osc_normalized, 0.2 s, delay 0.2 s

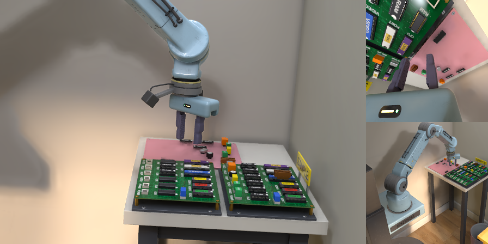R 652 120 71, -1 1 -100, -77 64 1, 36. Camera 630 -1143 416, 2 97 -24, 100 0 6

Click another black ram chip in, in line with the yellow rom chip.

[-0.003, 0.331, -0.031, -0.006, 0.003, 0.351, -0.01]
